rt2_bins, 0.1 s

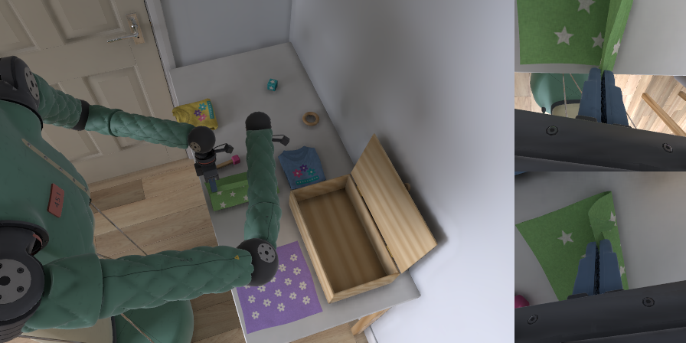R 691 179 864, 0 -35 -94, 0 -94 35, 2. L 501 178 864, 1 -35 -94, 0 -94 35, 2. Base. Camera 451 -537 2155, 14 49 -86, 96 -29 -1

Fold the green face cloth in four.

0 128 134 124 124 128 128 243 128 134 124 125 128 128 243 128 128 128
